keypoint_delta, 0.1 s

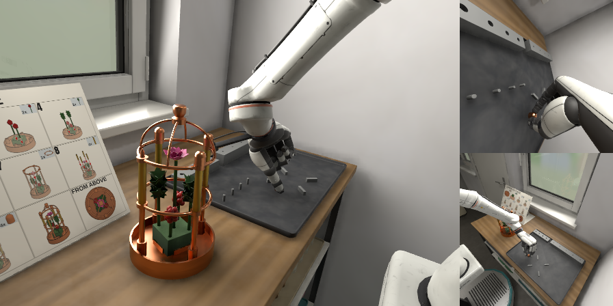R 168 373 773, 50 86 0, 0 0 100, 0, tips 22 52 176, 22 85 178, 9 62 99, -14 57 88, -30 57 79. Base. Camera 412, 4 36 93, 99 -11 0

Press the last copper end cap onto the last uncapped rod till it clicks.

R499491499500499505500499496t501514496i502485495m500500496r500501496l500501497 B500500500
